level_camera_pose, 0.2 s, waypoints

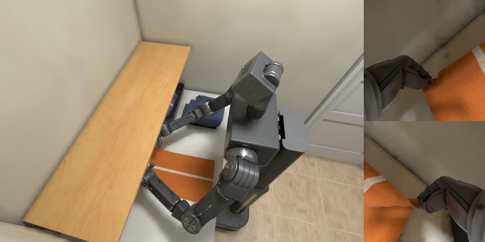R -258 1057 605, -22 97 -3, -96 -21 20, 0, tips 13 28 105, 21 40 105, 6 39 106, -9 36 47, -18 35 43. L -313 1057 380, -18 98 12, 94 21 -28, 0, tips 12 -34 104, 20 -40 105, 5 -38 105, -8 -36 47, -18 -35 42. Base. Camera 1134, -2 81 59, 100 3 0
R435764401478597497404479520000t500500500i500500500m500500500r500500500l500500500 L422764345482598512594521472000t500500500i500500500m500500500r500500500l500500500 B500500500

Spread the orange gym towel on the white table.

R435765401478598497404479520000t506543473i490479488m496479484r500499500l501499501 L421764345482598512594521472000t507459472i491520488m497520485l500501501
